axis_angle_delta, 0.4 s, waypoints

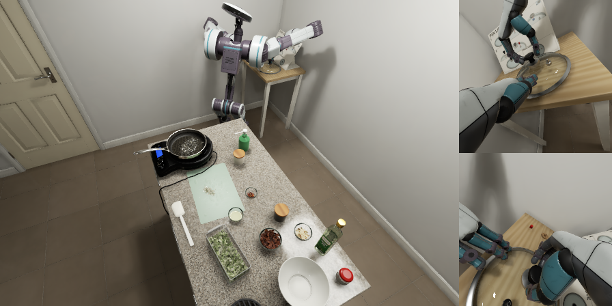R 676 -196 941, -1 0 -100, 75 67 -1, 47, tips 21 24 153, 34 91 155, 9 91 154. L 529 -58 860, 3 -2 -100, -93 37 -4, 34, tips 72 -128 91, 37 -177 120, 6 -189 126. Base. Camera -1805 -561 2128, 65 21 -73, 32 -95 1

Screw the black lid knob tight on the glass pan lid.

right position: 0.3 -0.1 0.1; rotation: 0.03 0.00 1.00 16.8; gripper: 4.7; thumb: 0.0 0.0 0.0; index: 0.0 0.0 0.0; middle: 0.0 0.1 0.0
left position: -0.2 0.0 -0.4; rotation: 0.50 0.84 -0.19 2.0; gripper: 3.1; index: 0.1 0.5 0.6; middle: 0.0 0.2 0.2
base: 0.0 0.0 0.0
